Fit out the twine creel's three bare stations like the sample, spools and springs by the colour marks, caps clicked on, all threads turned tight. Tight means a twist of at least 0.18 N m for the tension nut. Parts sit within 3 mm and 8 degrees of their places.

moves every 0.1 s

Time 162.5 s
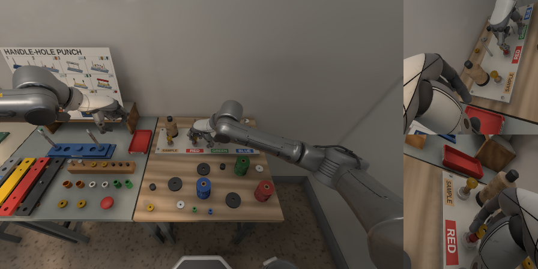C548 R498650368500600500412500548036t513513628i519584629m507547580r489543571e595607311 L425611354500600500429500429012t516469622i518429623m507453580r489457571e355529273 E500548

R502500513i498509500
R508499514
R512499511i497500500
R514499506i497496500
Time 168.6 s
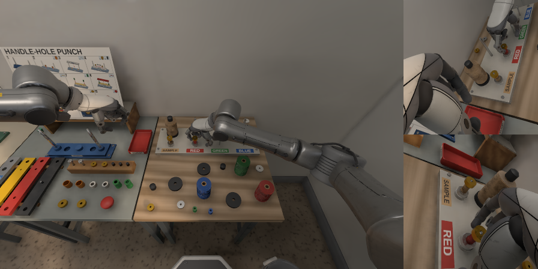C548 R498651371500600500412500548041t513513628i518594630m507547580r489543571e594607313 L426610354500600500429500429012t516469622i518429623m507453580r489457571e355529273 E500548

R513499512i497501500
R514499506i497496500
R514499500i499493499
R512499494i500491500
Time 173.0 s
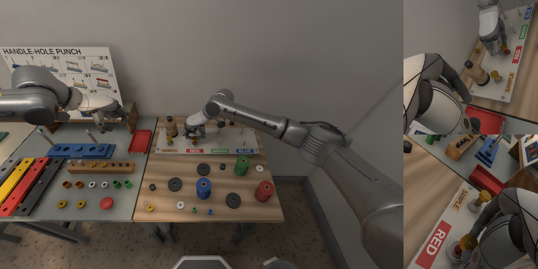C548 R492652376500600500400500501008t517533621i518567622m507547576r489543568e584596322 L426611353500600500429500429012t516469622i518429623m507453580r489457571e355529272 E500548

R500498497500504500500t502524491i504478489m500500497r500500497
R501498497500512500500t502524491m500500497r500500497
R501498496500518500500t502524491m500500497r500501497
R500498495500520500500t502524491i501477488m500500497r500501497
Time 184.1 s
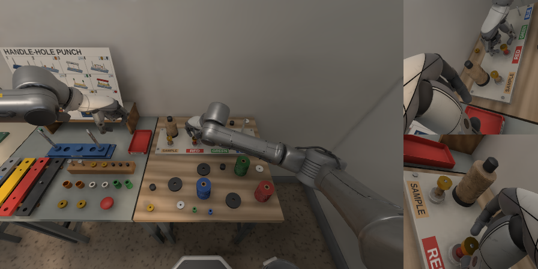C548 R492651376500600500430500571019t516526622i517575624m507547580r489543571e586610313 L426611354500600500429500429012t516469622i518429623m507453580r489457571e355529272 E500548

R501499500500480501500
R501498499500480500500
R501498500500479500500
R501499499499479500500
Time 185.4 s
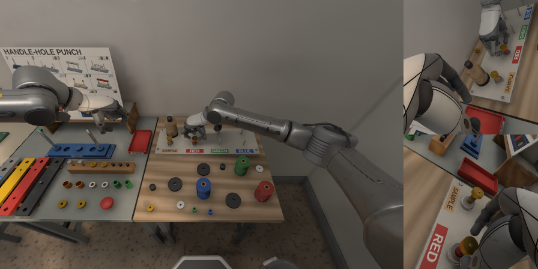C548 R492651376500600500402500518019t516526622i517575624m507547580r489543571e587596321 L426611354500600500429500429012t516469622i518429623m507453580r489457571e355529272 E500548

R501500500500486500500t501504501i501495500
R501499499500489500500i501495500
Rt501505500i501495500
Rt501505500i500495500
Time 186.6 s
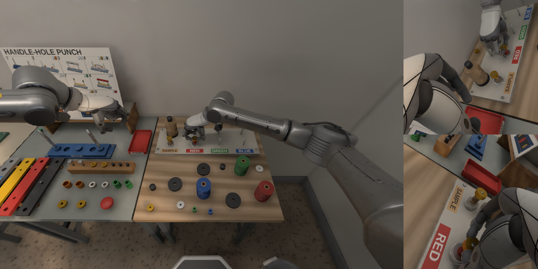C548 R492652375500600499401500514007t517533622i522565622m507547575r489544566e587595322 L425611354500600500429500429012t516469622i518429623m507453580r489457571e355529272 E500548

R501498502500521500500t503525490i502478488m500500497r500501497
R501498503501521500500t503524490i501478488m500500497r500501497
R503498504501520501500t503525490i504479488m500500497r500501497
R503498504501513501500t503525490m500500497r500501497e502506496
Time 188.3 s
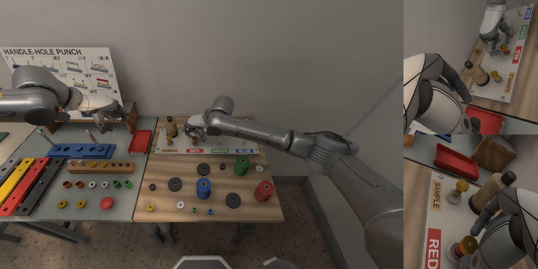C548 R492651376500600500411500546020t515525622i517575623m507547574r489544565e589601318 L426611354500600500429500429012t516469622i518429623m507453580r489457571e355529272 E500548

Rt500500501i499502501m500500507r500499506
R501498499r500500504
R501496499m499500503r500500503
R501489498m499500502
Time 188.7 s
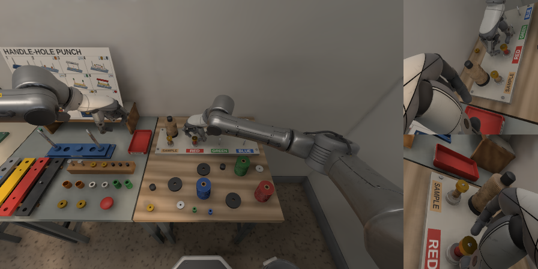C548 R492650376500600500411500546020t516525623i517576624m507547579r489543571e589600318 L425611354500600500429500429012t516469622i518429623m507453580r489457571e355529272 E500548

R503482498t500499500i500502500
R509479495499501500500t500497500i500503500m500500501
R518480492
R531483487498502501500
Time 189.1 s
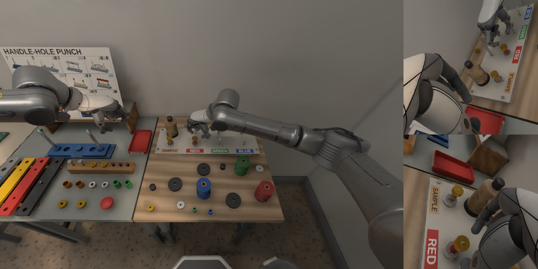C548 R497643374500600499412500547023t515523623i517579624m506547580r489543571e594597318 L426611354501600500429500429012t516469622i518429623m507453580r489457571e355529272 E500548

R541486482498502502500
R548491479498502502500
R550493479498502501500
R550496478497502501500
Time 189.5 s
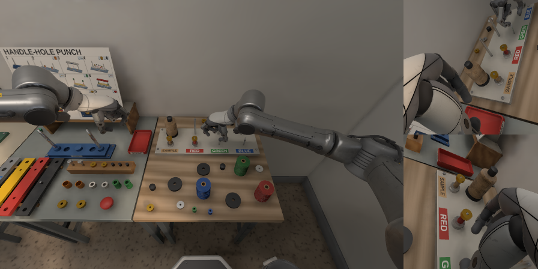C548 R513639367498600498413499549024t515523623i517579624m506547580r489543571e611595309 L425611354500600500429500429012t516469622i518429623m507453580r489457571e354529272 E500548

R550499478497503501500
R551501478497503501500
R551503478497503501500
R551506478497502501500
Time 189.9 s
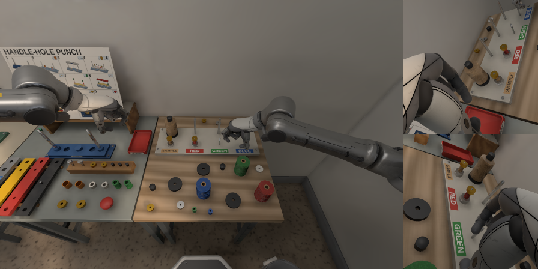C548 R536640357495600494415499553024t515523623i517579624m506547580r489543571e628591296 L425611354501600500429500429012t516469622i518429623m507453580r489457571e354529272 E500548

R550509478497502501500
R549512479497502501500
R547516479497503501500
R540520482498502501500
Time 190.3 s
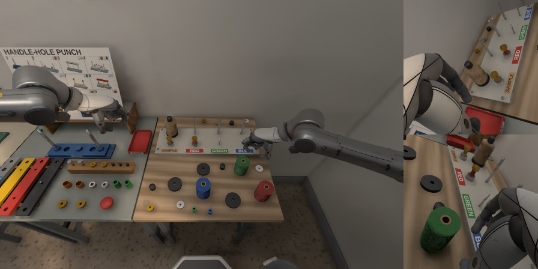C548 R555645349493599491417499556024t515523623i517579624m506547580r489543571e641585280 L425611354500600500429500429012t516469622i518429623m507453580r489457571e354529272 E500548

R531524486498501501500
R519529491
R510531495499501500500
R503528497
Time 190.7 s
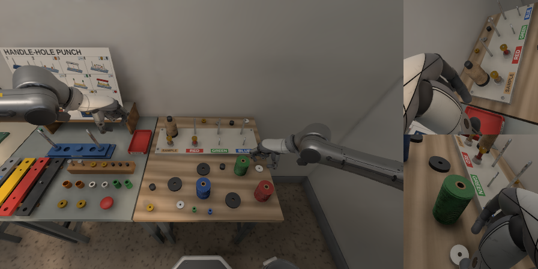C548 R562656346492599490418500557024t515523623i517579624m506547580r489543571e644586274 L425611354500600500429500429012t516469622i518429623m507453580r489457571e354529273 E500548

R501522499
R500512499
R500504499
hold
hold
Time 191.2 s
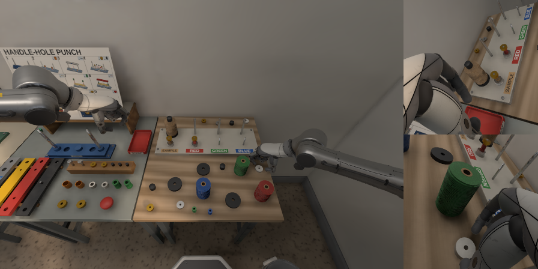C548 R562662346493599490418500557024t515523623i517579624m506547580r489543571e643589273 L425611354500600500429500429012t516469622i518429623m507453580r489457571e354529273 E500548

hold
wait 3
R499502499501500501500
R498506499502500501500
R498509499
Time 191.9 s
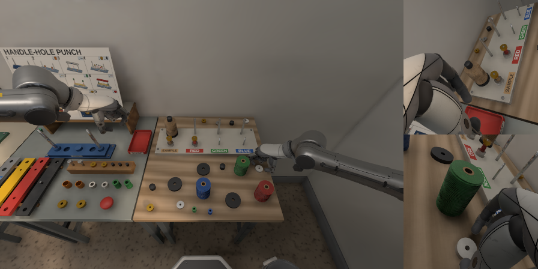C548 R562664346492599491418498557024t515523623i517579624m506547580r489543571e642590273 L425611354500600500429500429012t516469622i518429623m507453580r489457571e354529273 E500548

R500509499
R500507499
R500505499
hold
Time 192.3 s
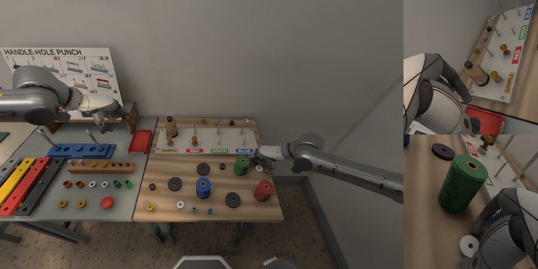C548 R562666346492599491418498557024t515522622i517579623m506547580r489543571e642592273 L425611354500600500429500429012t516469622i518429623m507453580r489457571e354529273 E500548

Rt500502500i500498500
R500504499500500501500t501506500i500495500
Rt502509501i501492501
Rt502511501i501489501
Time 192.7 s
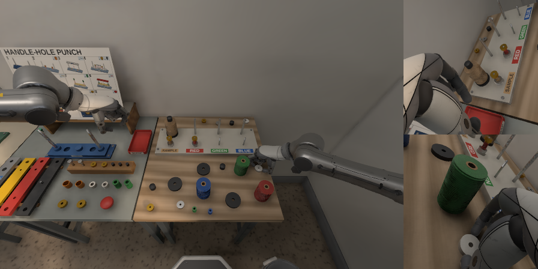C548 R561666346491599492418497557016t516528622i518574623m506547580r489543571e642592273 L425611354500600500429500429012t516469622i518429623m507453580r489457571e355529273 E500548

Rt501510501i501489501
Rt500499500i500499499
Rt500502499i501497498m500500497r500501498
R502505498t500503498i501495497r500500497
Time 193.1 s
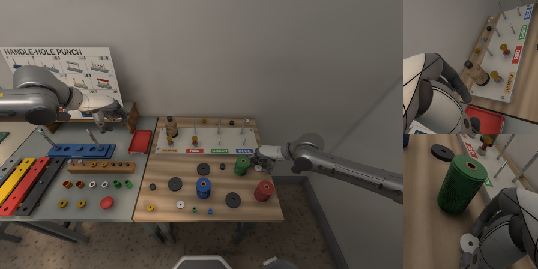C548 R561666346491599492418497557014t516530621i518573623m506547580r489543571e642592273 L425611354500600500429500429012t516469622i518429623m507453580r489457571e355529273 E500548

Rt500504499i501494498m500500496r500500497
Rt500504500m500500497r500500497
Rt500504500m500500497r500500497
Rt500504500m500500497r500500497
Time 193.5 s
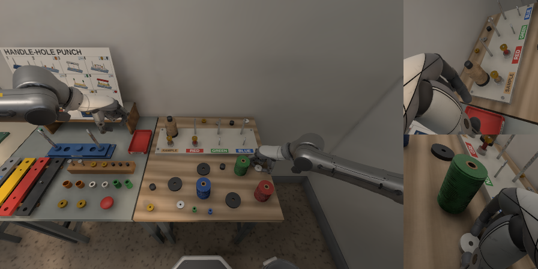C548 R562666346491599492418497557014t516530621i518573622m507547575r489544566e642592273 L425611354500600500429500429012t516469622i518429623m507453580r489457571e355529273 E500548

hold
Rt500504500m500500497r500501497
hold
R501501498t500504500m500500497r500501497
R501496498
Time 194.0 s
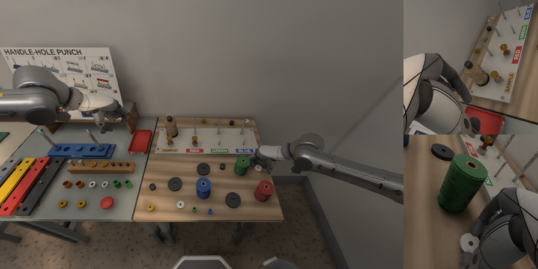C548 R562666346491599492418498557013t516530621i518573623m507547571r489545563e642592273 L425611354500600500429500429012t516469622i518429623m507453580r489457571e355529273 E500548

R501488499t500504500m500501497r500501498
R498475501500501500500
R494465503500502500500
R486461508500505500500t500505499i500495499m500501499r499501499
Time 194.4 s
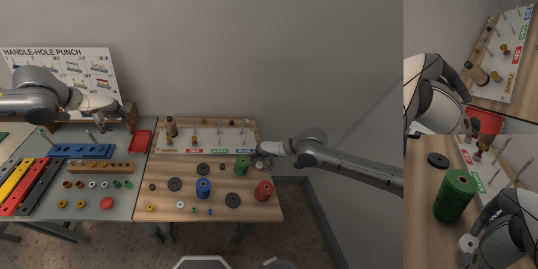C548 R560658346491599491419498559014t516529622i518572623m507548568r489546561e643588273 L425610354500600500429500429012t516469622i518429623m507453580r489457571e354529272 E500548

R479462515500508500500t500505499
R470468521499511500500t500506499
R463475526500513499500t500506499
R458483529500515499500
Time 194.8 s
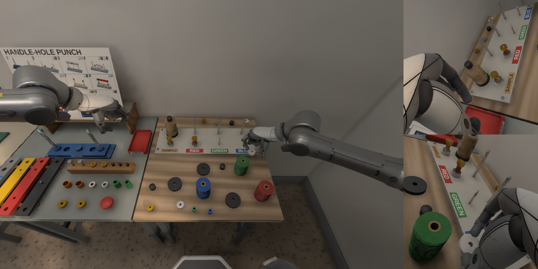C548 R549644355490599492428499570015t516530622i518572623m507549568r488546560e637591282 L425610354500600500429500429012t516469622i518429623m507453580r489457571e354529273 E500548

R457489530500516500500
R456495530500516500500e458525536
R457500530500515499500
R461505527501514499500
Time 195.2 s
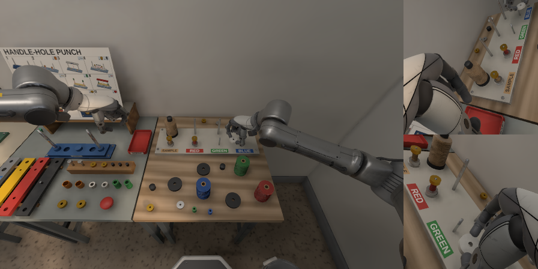C548 R532642367489599493445500584015t516530622i518572623m507549568r488546560e621601296 L425611354500600500429500429012t516469622i518429623m507453580r489457571e354529272 E500548

R467508523501512499500
R477510516501509500500
R485509509501505500500
R494507503501503500500
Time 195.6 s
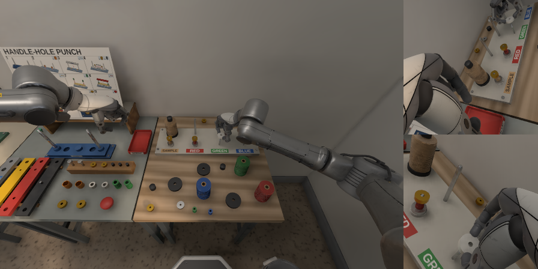C548 R521645375489599494457501590015t516530622i518572623m507549568r488546560e609608302 L425611354500600500429500429012t516469622i518429623m507453580r489457571e355529272 E500548

hold
hold
hold
hold
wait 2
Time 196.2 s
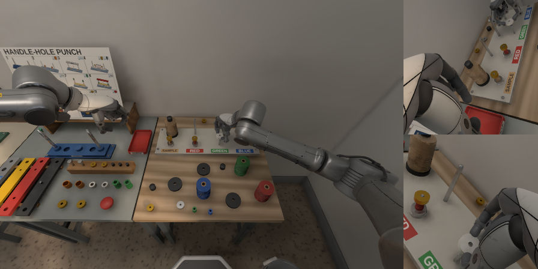C548 R520646375489599495458500591015t516530622i518572623m507549568r488546560e608608302 L425611354500600500429500429012t516469622i518429623m507453580r489457571e355529272 E500548

R502500499
hold
hold
Rt500506498
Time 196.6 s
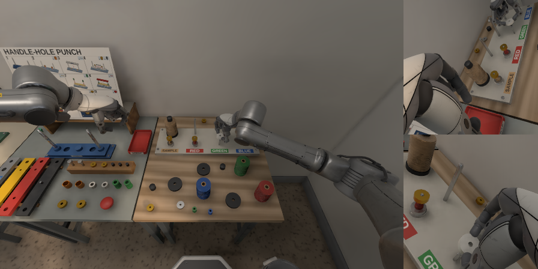C548 R521647375489599495458500591015t516530622i518572623m507549568r488546560e608609302 L425611354500600500429500429012t516469622i518429623m507453580r489457571e355529272 E500548

hold
R501500499
R501503499
R501505499
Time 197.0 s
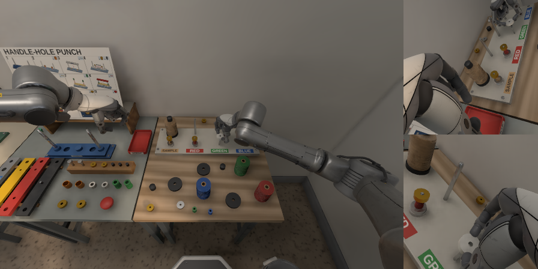C548 R521648375489599495458500591014t516530622i518572623m507549568r488546560e608609302 L425611354500600500429500429012t516469622i518429623m507453580r489457571e355529272 E500548

R501506499
R501505499
R501506499t500505499
R501509499t500505499
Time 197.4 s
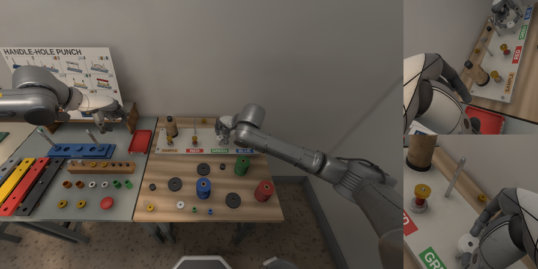C548 R521650375489599495458500591014t516530622i518572623m507549568r488546560e608610301 L425611354500600500429500429012t516469622i518429623m507453580r489457571e355529272 E500548

R501512499t500505499
R501516499t500506498
R501519499t500506498
R501521499t500506498i501495499
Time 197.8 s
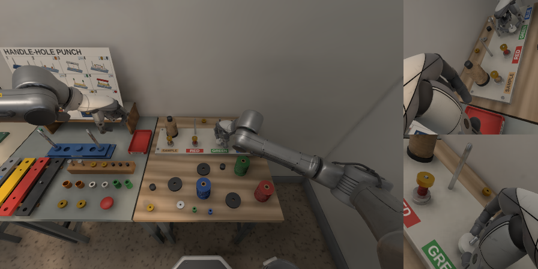C548 R521657376489599495458500591014t516530622i518572623m507549568r488546560e607613299 L425611354500600500429500429012t516469622i518429623m507453580r489457571e355529272 E500548

R500515499t500505499
R501509499t500505499
R501504499t500505499
Rt500503499i500497499
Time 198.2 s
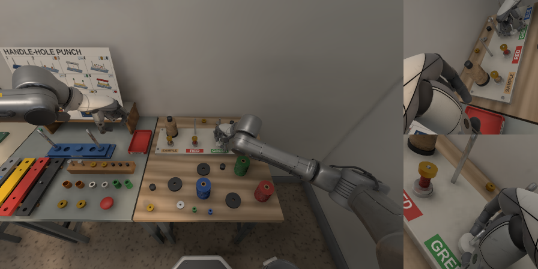C548 R521661376489599495458500591014t516530622i518572623m507549568r488546560e606615298 L425611354500600500429500429012t516469622i518429623m507453580r489457571e355529272 E500548

Rt500500499i499500500
Rt500499500i500501500
hold
Rt500499500i500502500
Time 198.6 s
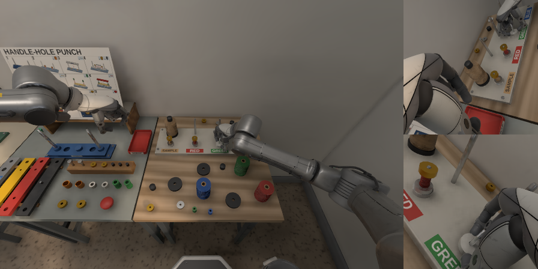C548 R521661376489599495458500591016t516528622i518573623m507549568r488546560e606615298 L425611354500600500429500429012t516469622i518429623m507453580r489457571e355529272 E500548

Ri500502500
Rt499496500i499505500
Ri499505500
R501496499t499498500i499505500
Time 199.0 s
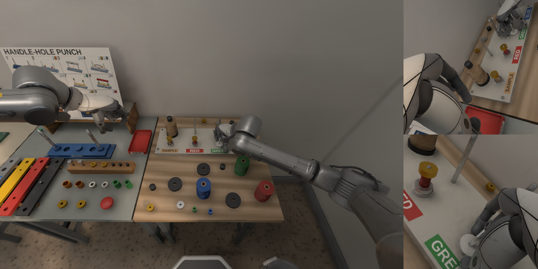C548 R521661375489599495458500591022t516525622i517577623m507549568r488546560e606615298 L425611354500600500429500429012t516469622i518429623m507453580r489457571e355529272 E500548

R501487499
R501476500t500500501m500498513r501497511
R501465500t500503500i500496500m500498511r501497510
R500457501500499500500t500500501i500499501m500500510r501498509e506477516
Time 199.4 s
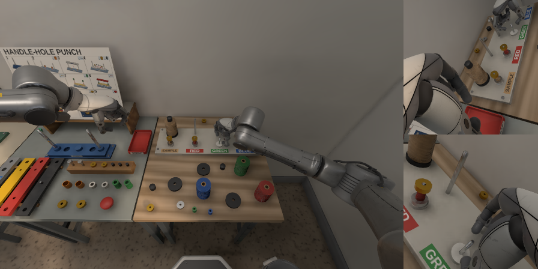C548 R521651376489599495458500591020t516526622i517577623m507546578r489543569e607612300 L425611354500600500429500429012t516469622i518429623m507453580r489457571e355529272 E500548

R500451506t500501500i500499500m500501503r500500503
R501452512499498500500t500499500i500499500
R502459519499497500500t500499500i500499500
R503469525500497500500
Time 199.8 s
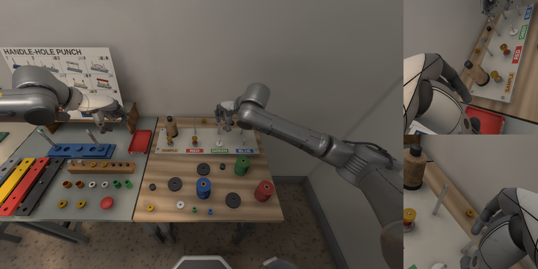C548 R521633382489599495455500589021t516525622i517577623m507547580r489543571e608601308 L425611354500600500429500429012t516469622i518429623m507453580r489457571e355529272 E500548

R502480531500496500500
R502491536500495500500
R503504541500495500500
R503515543501495500500
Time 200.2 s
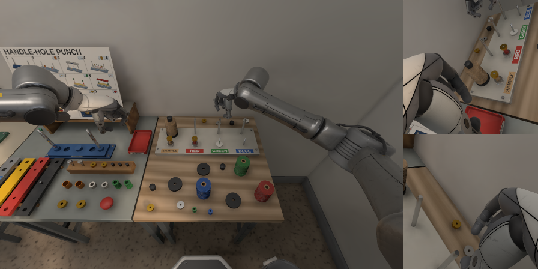C548 R522631397490599493449501586021t515525622i517577624m507547580r489543571e603594315 L425611354500600500429500429012t516469622i518429623m507453580r489457571e355529272 E500548

R502525541501495500500
R502533537501495500500
R503540531501496500500
R503543524502497500500
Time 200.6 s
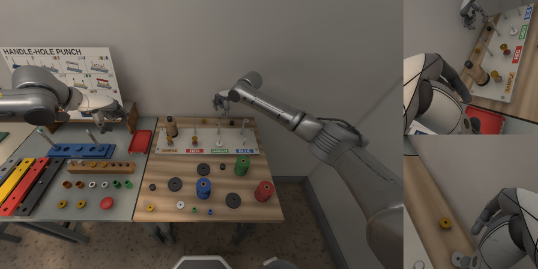C548 R522643411490599492443501582021t515525622i517577624m507547580r489543571e591593321 L425611354500600500429500429012t516469622i518429623m507453580r489457571e355529272 E500548

R502543514
R502540506
R501532500501500500500
R501522498
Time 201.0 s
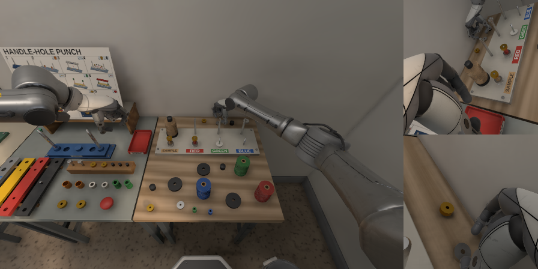C548 R523659415490599492442501582021t515525622i517577624m507547580r489543571e583598321 L425611353500600500429500429012t516469622i518429623m507453580r489457571e355529272 E500548

R501511498
hold
hold
R501503498501501501500
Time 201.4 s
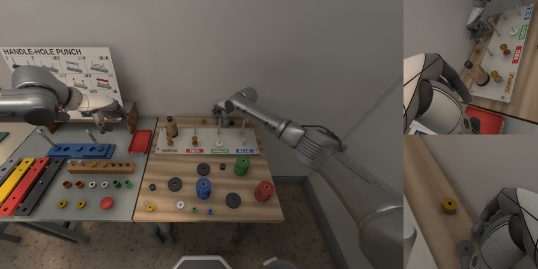C548 R523662415490599493442500582021t515525622i517577624m507547580r489543571e582599321 L425611354500600500429500429012t516469622i518429623m507453580r489457571e355529272 E500548

R501507498502501501500
R501509499502501501500
R500508499
R500507499
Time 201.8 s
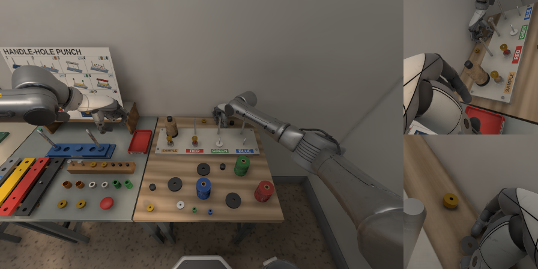C548 R523666415489599495443498582021t515525622i517577624m507547580r489543571e582602320 L425611354500600500429500429012t516469622i518429623m507453580r489457571e355529272 E500548

R500505498
hold
hold
Rt500503501i500497501
Rt501506501i501493501
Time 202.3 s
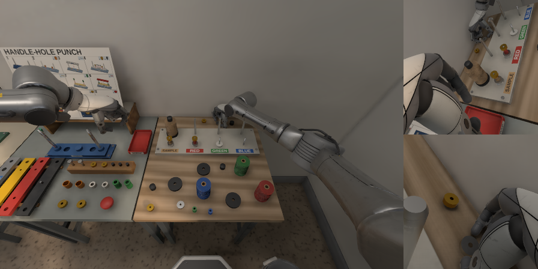C548 R523666416489599495443498582021t515525622i517577623m507547580r489543571e581602320 L425611354500600500429500429012t516469622i518429623m507453580r489457571e355529273 E500548

R501505498t501510501i501490501
R501505498t502511500i502489500
Rt500503500i500497499
Rt500504498i501495497m500500497r500500497
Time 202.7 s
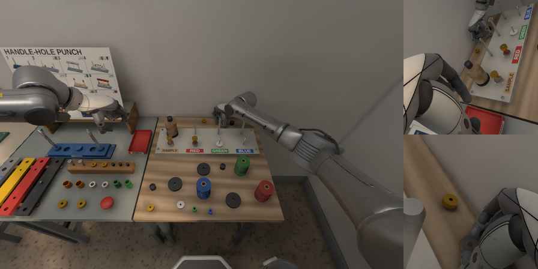C548 R523666416489599496443497582011t517532622i518570624m507547580r489543571e581602320 L425611354500600500429500429012t516469622i518429623m507453580r489457571e355529273 E500548

Rt500504498
Rt500505499i501494498m500500496r500500497
Rt500505500m500500497r500500497
Rt500505500m500500497r500500497
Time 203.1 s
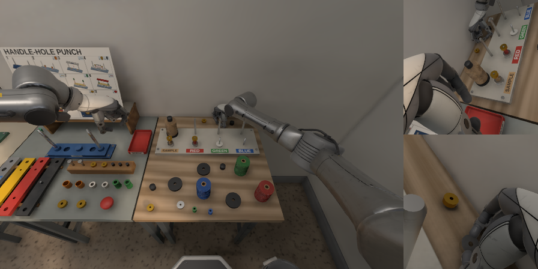C548 R523666416489599495443497582011t517532621i518570622m507547576r489544567e581602320 L425611354500600500429500429012t516469622i518429623m507453580r489457571e355529272 E500548

Rt500505500m500500497r500500497
Rt500505500m500500497r500501497
hold
R501500497t500504500m500500497r500501497
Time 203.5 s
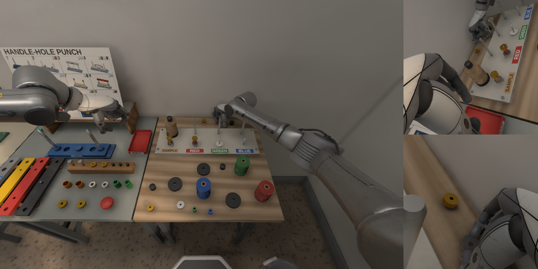C548 R523666416489599495443498582011t517532621i518570623m507547572r489544564e581602320 L425611354500600500429500429012t516469622i518429623m507453580r489457571e355529272 E500548

R501494497
R501483497t500504499m500500497r500501498e507492503
R500469496
R501459491500501500500t500505499i500495499m500501498r500502499
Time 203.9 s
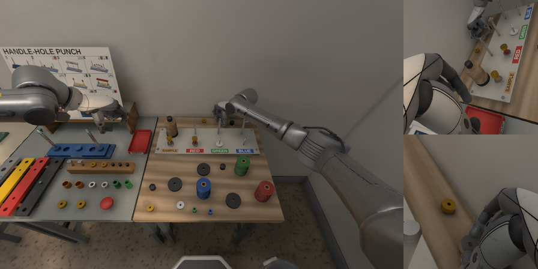C548 R523660415489599495443498582011t517532622i518570623m507547569r489545561e585599320 L425611353500600500429500429012t516469622i518429623m507453580r489457571e355529272 E500548

R500452485t500505499
R500451479499502500500t500505499
R500451475499503500500t500505498
R499455469499504500500t500505498
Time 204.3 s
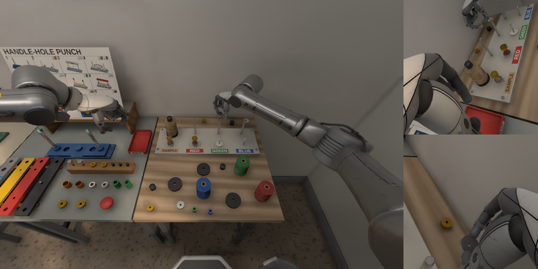C548 R522641408489599496446498584011t517532622i518570624m507548568r489547560e595595318 L425610354500600500429500429012t516469622i518429623m507453580r489457571e355529272 E500548

R499459463499504500500
R499467459498504500500
R499476457498505500500e520497490
R499487458498505500500
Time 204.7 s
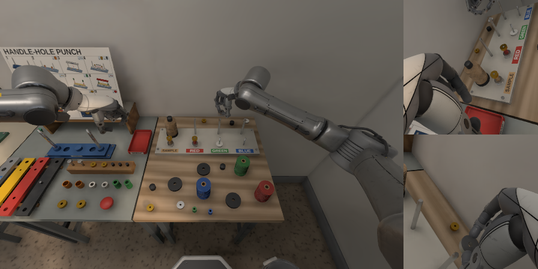C548 R521627392489599496452498588011t517532622i518570624m507548568r489547560e605594314 L425610354501600500429500429012t516469622i518429623m507453580r489457571e355529272 E500548

R499500462498504500500
R499513468499503500500
R500526474499503500500
R500535480
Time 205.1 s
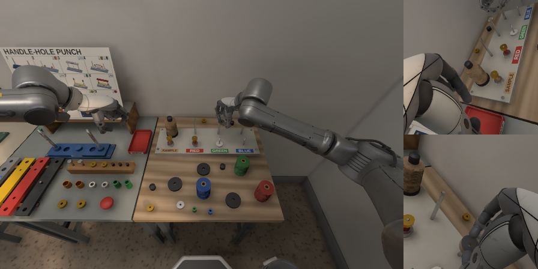C548 R521631379489599496457499590011t517532622i518570624m507548568r489547560e609600308 L425610354500600500429500429012t516469622i518429623m507453580r489457571e355529272 E500548

R500538487499501500500t500504499
R500533492t500502500i501497499m500500502r500499501
R501525496t500502500m500499503r500499503
R501515498t500502500m500499504r500498503
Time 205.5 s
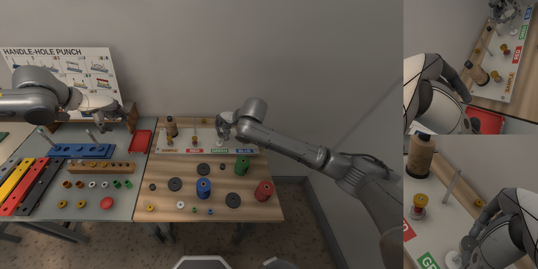C548 R521645375489599495458500591012t516531622i518570624m507548569r489546561e609607302 L425610354500600500429500429012t516469622i518429623m507453580r489457571e355529272 E500548

Ri500497499r500499503
hold
hold
hold
R501499500t500503499m500500501r500500501
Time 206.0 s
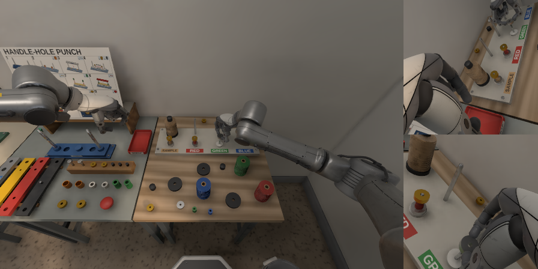C548 R521646375489599495458500591012t516531622i518570624m507547572r489545564e608608302 L425610354500600500429500429012t516469622i518429623m507453580r489457571e355529272 E500548

R501500501
R500502500
R500504499
R501505499
